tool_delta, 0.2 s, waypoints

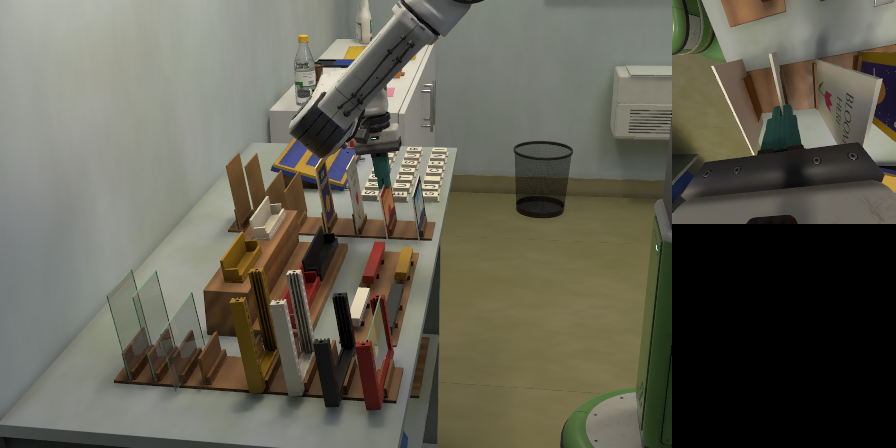R 87 665 1937, 14 99 -2, -97 14 17, 2. Base. Camera 778, -1 37 93, 100 3 0

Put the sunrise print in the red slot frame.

R511502459500500500501 B500500500
